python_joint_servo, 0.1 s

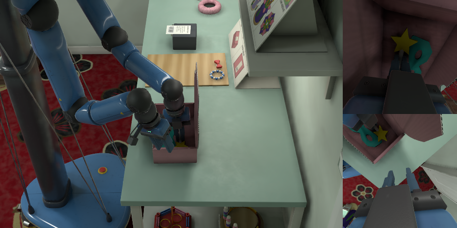R joints 32 6 121 14 -114 -85, 442 -385 160, 30 8 -95, 83 -51 22, 35. L joints -47 39 47 -4 -81 -42, 491 -203 27, 10 0 -99, -99 -1 -10, 10. Torso joints 726. Base. Camera 511 -1486 1279, -3 75 -66, 100 1 -3
right.servo_j([0.564, 0.099, 2.111, 0.250, -1.983, -1.488])
right.gripper.move(0.035)
left.servo_j([-0.823, 0.678, 0.815, -0.074, -1.421, -0.729])
left.gripper.move(0.010)
torso.move(0.726)
base.move(0.000, 0.000, 0.000)

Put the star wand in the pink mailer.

left.servo_j([-0.823, 0.680, 0.812, -0.077, -1.421, -0.729])
left.gripper.move(0.045)
